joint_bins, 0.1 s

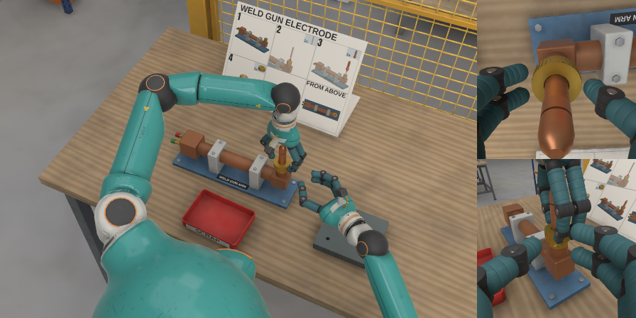R joints 48 43 -34 116 85 -29 65, 471 42 184, 29 95 -11, 96 -29 0, 24, tips 0 -21 146, 12 20 147, -12 20 147. L joints 105 58 -79 94 -79 88 154, 505 155 149, 0 0 -100, -10 99 0, 47, tips 0 32 146, 12 -32 146, -12 -31 147. Torso joints 461. Base. Camera -257 -397 1356, 45 42 -79, 65 -76 -3

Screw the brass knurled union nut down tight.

128 128 128 128 128 128 128 48 128 128 128 128 128 128 128 128 128 127 128 128 128 127 127 128 95 128 128 128 128 128 128 128 128 128 128 128 128 128
